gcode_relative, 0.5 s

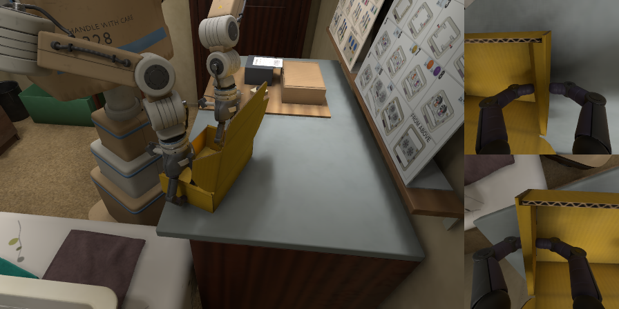R 496 -145 12, 13 3 -99, -20 98 0, 4, tips 0 -24 130, 0 -3 127. L 460 49 19, 17 -13 -98, -21 97 -16, 20, tips 0 18 128, 0 -18 128. Base. Camera 844 -422 535, -46 58 -67, 78 62 1

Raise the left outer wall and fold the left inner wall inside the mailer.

T1 G91 G1 X-0.1 Y-1.4 Z-0.2 A0.0 B0.0 C0.0 S0.3
T2 G91 G1 X-1.4 Y4.1 Z-6.0 A7.7 B1.7 C0.2 S6.2
T2 M100 (thumb) 0.0 -3.2 -1.9
T2 M100 (index) 0.0 3.1 -1.1
